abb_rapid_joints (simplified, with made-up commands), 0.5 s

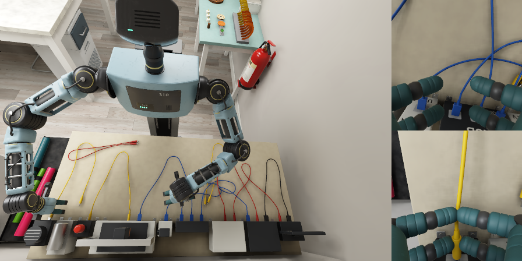R joints 50 62 -68 76 75 -71 -78, 485 -434 25, 2 0 -100, -1 100 0, 0, tips 19 -6 108, 19 7 108, -19 10 108, -19 -10 108. L joints 45 32 -57 104 55 -103 -20, 436 118 101, -1 0 -100, -22 98 0, 26, tips 19 21 109, 19 -21 109, -19 -21 109, -19 22 109. Torso joints 798. Base. Camera 542 84 984, -46 11 -88, 0 99 13
T_ROB_R: MoveAbsJ [49.5,62.2,-67.5,75.6,75.4,-70.9,-78.2], v10, fine, tool0;
T_ROB_R: g_MoveTo 0.0;
T_ROB_R: Set_thumb [18.6,-5.7,107.8];
T_ROB_R: Set_index [18.6,7.1,107.9];
T_ROB_R: Set_middle [-18.6,9.9,107.7];
T_ROB_R: Set_ring [-18.6,-10.2,107.9];
T_ROB_L: MoveAbsJ [44.7,31.5,-57.0,104.2,54.6,-102.9,-20.0], v10, fine, tool0;
T_ROB_L: g_MoveTo 26.0;
T_ROB_L: Set_thumb [18.5,20.9,109.2];
T_ROB_L: Set_index [18.6,-21.3,109.1];
T_ROB_L: Set_middle [-18.6,-21.4,109.1];
T_ROB_L: Set_ring [-18.6,21.6,109.1];
Set_torso [797.9];
Set_base [0.0,0.0,0.0];

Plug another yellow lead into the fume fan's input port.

T_ROB_R: MoveAbsJ [51.2,58.5,-67.3,70.4,74.9,-71.8,-80.1], v50, fine, tool0;
T_ROB_R: Set_thumb [18.6,-0.2,103.1];
T_ROB_R: Set_index [18.6,-2.1,101.0];
T_ROB_R: Set_middle [-18.6,0.7,100.8];
T_ROB_R: Set_ring [-18.6,-0.2,100.9];
T_ROB_L: MoveAbsJ [44.9,31.3,-57.0,103.5,54.7,-102.7,-20.4], v10, fine, tool0;
T_ROB_L: Set_thumb [18.5,21.6,109.0];
T_ROB_L: Set_index [18.6,-22.2,109.4];
T_ROB_L: Set_middle [-18.6,-21.3,109.2];
T_ROB_L: Set_ring [-18.6,21.3,109.0];
Set_base [-0.1,0.0,0.0];
